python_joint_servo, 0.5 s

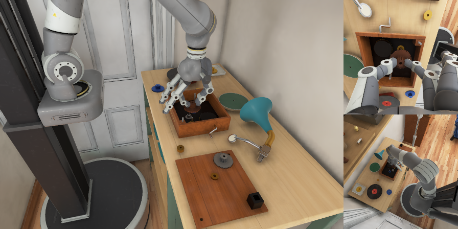R joints -18 16 -41 116 -3 61 132, 495 -141 112, 1 0 -100, -100 -3 -1, 16, tips 0 -21 175, 30 107 170, 0 18 177, -30 108 169. Torso joints 697. Base. Camera 282 -742 550, 17 77 -62, 98 -21 1
arm.servo_j([-0.315, 0.280, -0.711, 2.020, -0.058, 1.069, 2.305])
arm.gripper.move(0.016)
arm.move_thumb(0.000, -0.021, 0.175)
arm.move_index(0.030, 0.107, 0.170)
arm.move_middle(0.000, 0.018, 0.177)
arm.move_ring(-0.030, 0.108, 0.169)
torso.move(0.697)
base.move(0.000, 0.000, 0.000)

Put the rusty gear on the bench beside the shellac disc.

arm.servo_j([-0.528, 0.177, -0.668, 2.040, -0.175, 1.131, 2.594])
arm.gripper.move(0.001)
arm.move_thumb(0.000, -0.012, 0.172)
arm.move_index(0.030, 0.099, 0.175)
arm.move_middle(0.000, 0.005, 0.173)
arm.move_ring(-0.030, 0.098, 0.176)
